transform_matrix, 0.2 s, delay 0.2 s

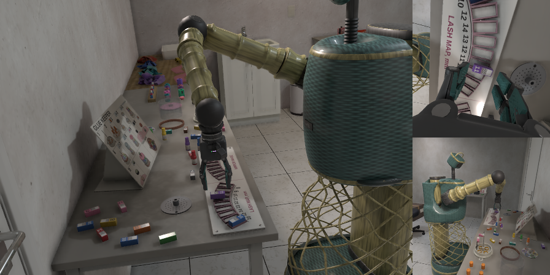R 583 129 868, 0 1 -100, 98 -18 0, 61. Base. Camera 790 1151 1449, -17 -91 -38, -97 22 -9
matrix: 0.179 0.984 0.001 0.583 0.984 -0.179 0.011 0.129 0.011 -0.001 -1.000 0.868; gripper: 0.061
base: 0.000 0.000 0.000

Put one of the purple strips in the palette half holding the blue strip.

matrix: 0.190 0.982 -0.005 0.582 0.982 -0.189 0.022 0.127 0.021 -0.009 -1.000 0.861
